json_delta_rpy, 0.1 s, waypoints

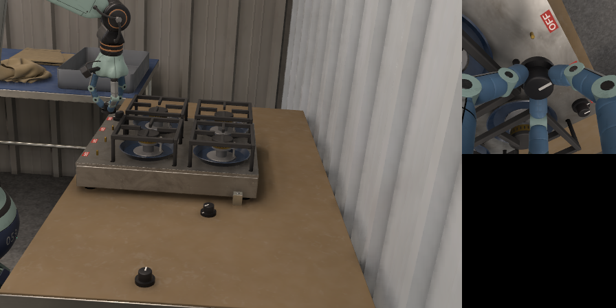R 257 189 191, -8 13 -99, -47 87 15, 22, tips 0 -20 147, 16 9 147, -17 9 146. Base. Camera 587 -1282 659, 1 93 -37, 100 2 7

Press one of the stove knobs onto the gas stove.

{"arm": {"position": {"x": -8.7, "y": -5.0, "z": -37.0}, "rotation": {"roll": -0.2, "pitch": -0.1, "yaw": -0.1}, "grip": 0.05, "thumb": {"thumb_x": 0.0, "thumb_y": 11.4, "thumb_z": -5.2}, "index": {"index_x": -14.0, "index_y": -9.1, "index_z": -8.0}, "middle": {"middle_x": 12.4, "middle_y": -7.6, "middle_z": -6.8}}, "base": {"forward": 0.2, "left": -0.1, "turn_left": 0.0}}
